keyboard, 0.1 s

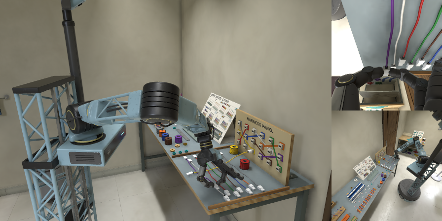R 208 669 978, 19 91 -38, 94 -6 32, 11, tips 0 -19 158, 30 123 159, 0 15 160, -30 121 160. Base. Camera 719, -1 29 96, 100 4 0

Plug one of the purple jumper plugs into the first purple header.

> d4 r6 s14 x11
